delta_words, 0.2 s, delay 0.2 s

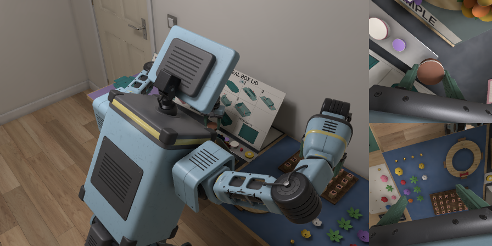R 416 791 777, 0 100 0, -66 0 75, 110. L 110 1057 1316, 0 100 0, -94 0 35, 54. Base. Camera 1917, -2 62 79, 100 3 0

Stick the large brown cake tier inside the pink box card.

R left 1 tipaway 0 L left 81 up 3 away 47 cw 9 close 2 B500500500
